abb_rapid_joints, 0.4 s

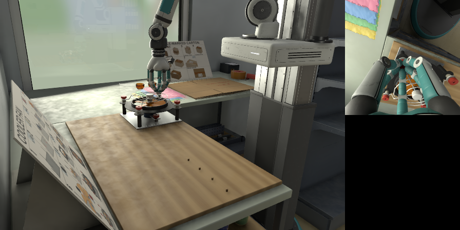R joints 33 34 124 0 22 -100, 407 -227 936, 0 0 -100, 39 92 0, 12, tips 0 -14 146, 14 -4 146, 8 11 146, -8 11 146, -14 -5 147. Torso joints 809. Base. Camera 782 947 1243, -33 -88 -33, -94 35 1
MoveAbsJ [33.3,33.7,124.5,-0.1,21.8,-100.1], vmax, fine, tool0;
g_MoveTo 12.0;
Set_thumb [0.0,-13.9,146.2];
Set_index [14.0,-4.4,146.4];
Set_middle [8.2,11.3,146.4];
Set_ring [-8.3,11.5,146.3];
Set_little [-13.6,-4.7,146.7];
Set_torso [808.9];
Set_base [0.0,0.0,0.0];

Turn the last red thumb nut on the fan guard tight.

MoveAbsJ [33.3,34.2,124.6,-0.2,21.3,-51.3], vmax, fine, tool0;
g_MoveTo 12.4;
Set_thumb [0.0,-14.2,147.0];
Set_index [13.5,-4.2,146.4];
Set_middle [8.6,11.3,147.0];
Set_ring [-8.8,11.4,147.2];
Set_little [-13.7,-4.3,146.7];
Set_base [0.0,0.2,0.0];
